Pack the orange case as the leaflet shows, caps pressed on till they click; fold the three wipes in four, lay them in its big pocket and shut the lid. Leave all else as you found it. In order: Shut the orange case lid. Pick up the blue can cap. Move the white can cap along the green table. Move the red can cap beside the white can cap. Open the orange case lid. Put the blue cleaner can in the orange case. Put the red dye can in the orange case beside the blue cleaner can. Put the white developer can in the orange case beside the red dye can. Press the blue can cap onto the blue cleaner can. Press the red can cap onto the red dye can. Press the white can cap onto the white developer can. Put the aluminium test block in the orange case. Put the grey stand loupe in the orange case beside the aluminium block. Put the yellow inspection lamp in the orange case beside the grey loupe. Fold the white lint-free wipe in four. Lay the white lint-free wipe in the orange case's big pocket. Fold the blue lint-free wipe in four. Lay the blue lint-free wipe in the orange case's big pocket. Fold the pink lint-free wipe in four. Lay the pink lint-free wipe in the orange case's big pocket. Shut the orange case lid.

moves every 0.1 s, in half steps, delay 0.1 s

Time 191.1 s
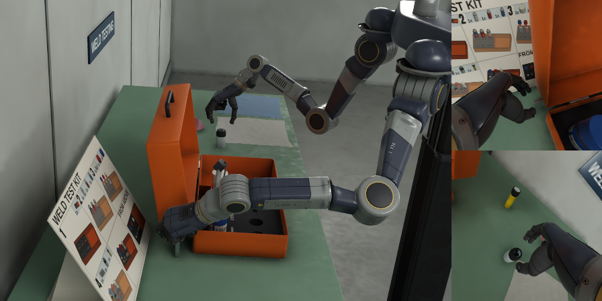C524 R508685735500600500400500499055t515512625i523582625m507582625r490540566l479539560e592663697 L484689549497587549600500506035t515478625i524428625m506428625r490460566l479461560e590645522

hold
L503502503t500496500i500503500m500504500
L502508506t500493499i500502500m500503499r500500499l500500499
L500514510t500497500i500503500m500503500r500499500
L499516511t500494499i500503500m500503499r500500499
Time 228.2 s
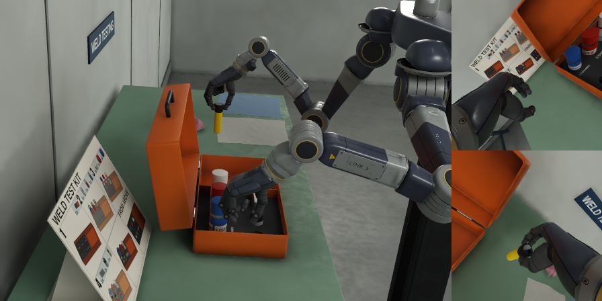C524 R507660702499600500400499499025t515527624i524567625m506567625r490543556l478542551e587662692 L520660521500600500597500475026t515474624i523433625m506433625r490460566l478461560e619628502

R541498414500492497500
R538498414500492497500
R538496414499492498500
R538494414499494498500e515508487
R537496417500494500500e513506487
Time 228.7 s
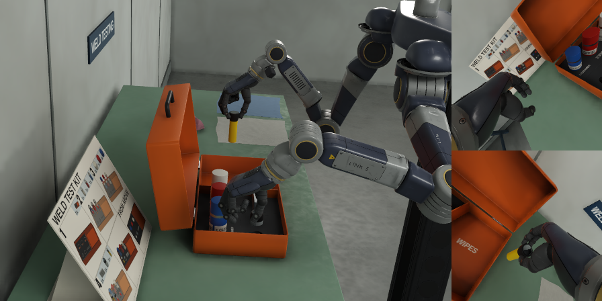C524 R518659679500600500400500492025t515527624i524567625m506567625r490543556l478542551e593666685 L520660521500600500597500475026t515474624i523433625m506433625r490460566l478461560e619628502

R537496417500492500500t501518495m500490496
R538496414499492498500
R536496415499492498500
R533498415500492500500
R529498413500492500500
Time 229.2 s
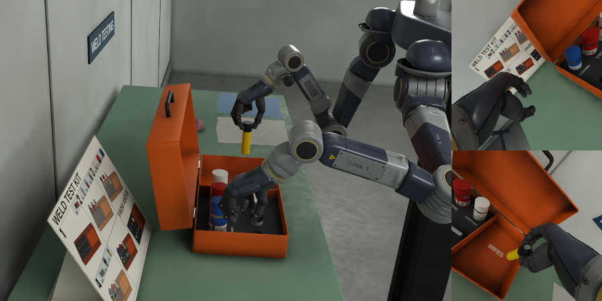C524 R528658655500600501401500485025t515527624i524566625m506567625r490543556l478542551e596667681 L520660521500600500597500475026t515474624i523433625m506433625r490460566l478461560e619628502

R521498412499492498500
R511500410499492498500
R506502407498492501500
R504502408498490501500
R504502411500490500500
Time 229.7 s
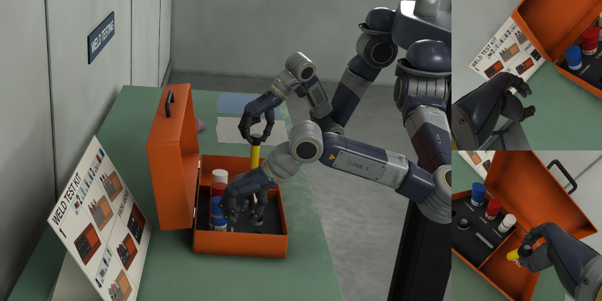C524 R532658630500600501402500478025t515527624i524566625m506567625r490543556l478542551e590666675 L520660521500600500597500475026t515474624i523433625m506433625r490460566l478461560e619628502

R504502411500492500500
R504500408497492500500
R504500408497490500500
R503502409498490501500
R503502409498492501500
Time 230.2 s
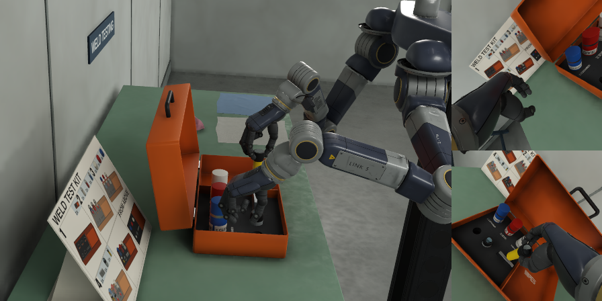C524 R533659602501600501405501469025t515527624i524566625m506567625r490543556l478542551e580659662 L520660520500600500597500475026t515474624i523433625m506433625r490460566l478461560e619628502

R505502410498492501500e473470458
R505502410498492501500
R504508414498492501500
R503520417497492500500
R503538438497494500500
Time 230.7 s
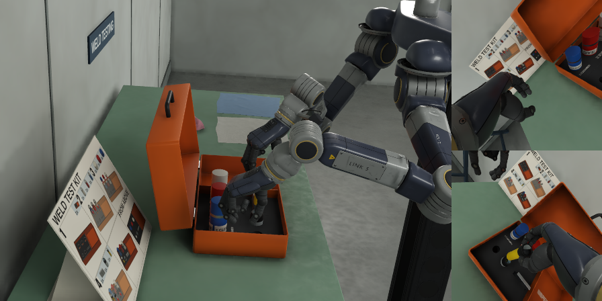C524 R533661579500600501407500462025t515527624i524566625m506567625r490543556l478542551e576653652 L520660520500600500597500475026t515474624i523433625m506433625r490460566l478461560e619628502

R503554469498496501500
R502558493
R503546503
R501528504
hold
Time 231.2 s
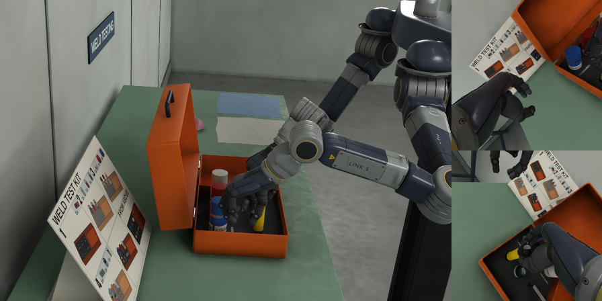C524 R534674570500600500409500459025t515527624i524566625m506567625r490543556l478542551e578654650 L520660521500600500597500475026t515474624i523433625m506433625r490460566l478461560e619628502

hold
hold
hold
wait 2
R503498503
hold
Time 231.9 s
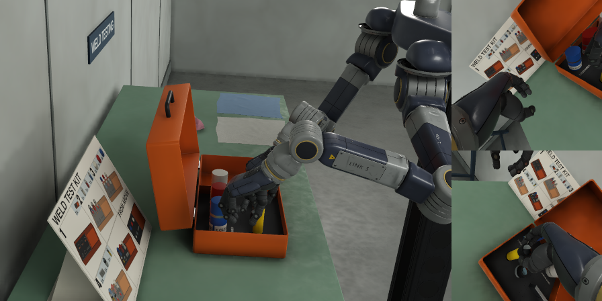C524 R534675570500600500409500459025t515527624i524566625m506567625r490543556l478542551e579654651 L520660521500600500597500475026t515474624i523433625m506433625r490460566l478461560e619628502

R503498503
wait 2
R503500503
R501502502
R501504502
R501506502
R503508503
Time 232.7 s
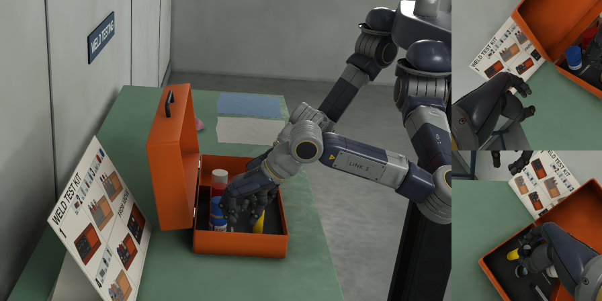C524 R534676570500600500409500459025t515527624i524566625m506567625r490543556l478542551e579655651 L520660520500600500597500475026t515474624i523433625m506433625r490460566l478461560e619628502

R503508503
R503506503
R501506502
R501504502
R504502502
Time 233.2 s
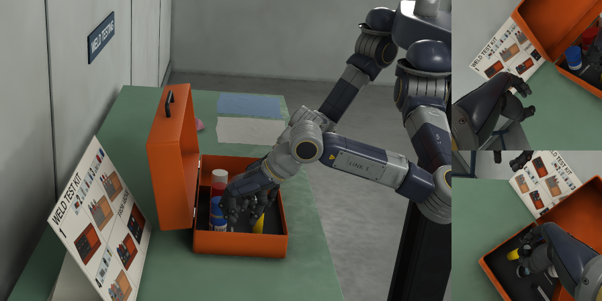C524 R533678570500600500409500459025t515527624i524566625m506567625r490543556l478542551e580655652 L520660521500600500597500475026t515474624i523433625m506433625r490460566l478461560e619628502

hold
hold
R501498502
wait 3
R503502503
R503506503
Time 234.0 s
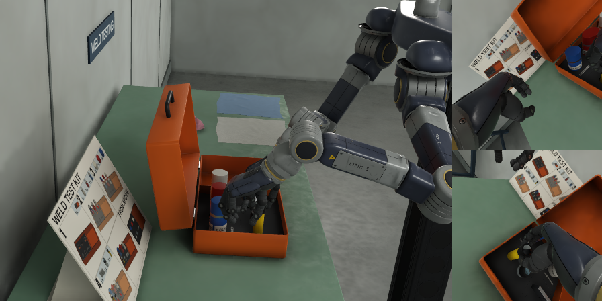C524 R534679570500600500409500459025t515527624i524566625m506567625r490543556l478542551e580656652 L520660520500600500597500475026t515474624i523433625m506433625r490460566l478461560e619628502

R501510502
R501514502
R501514502
R503514503
R503512503
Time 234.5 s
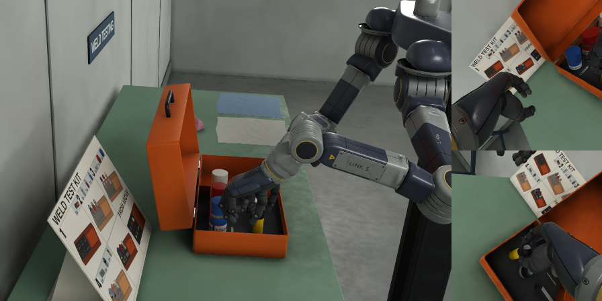C524 R534683570500600500409500459025t515527624i524566625m506567625r490543556l478542551e581657652 L520660520500600500597500475026t515474624i523433625m506433625r490460566l478461560e619628502

R503510503
R501508502
R501506502
hold
hold
Rt500509498i499496499m500495498
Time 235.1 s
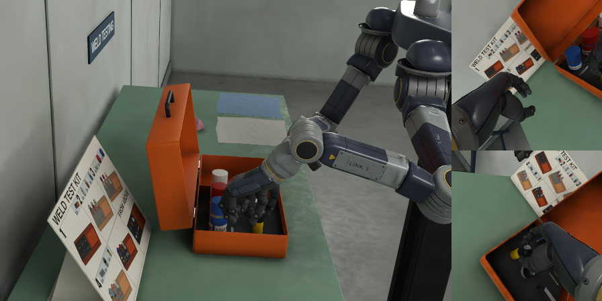C524 R534685570500600500409500459025t515527624i524566625m506567625r490543556l478542551e582657653 L520660521500600500597500475026t515474624i523433625m506433625r490460566l478461560e619628502

Rt501500500i500500501m500499500
Rt500499500i500502500m500502500
Rt500498500i500503500m500503500
Rt500497500i500504500m500504500
Rt500492500i500508500m500508500r500499502l500499501
Rt500492500i500507500r500496503l501498505
Rr500499505l500498503
Ri500502500m500502500r500499504l501498505
